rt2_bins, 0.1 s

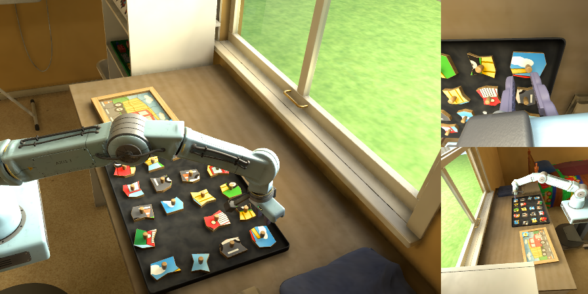R 744 -251 840, 15 3 -99, 20 -98 0, 25. Base. Camera 254 -912 1689, 37 70 -61, 91 -41 7

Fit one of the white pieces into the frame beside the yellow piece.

0 129 125 122 128 128 127 167 128 128 128
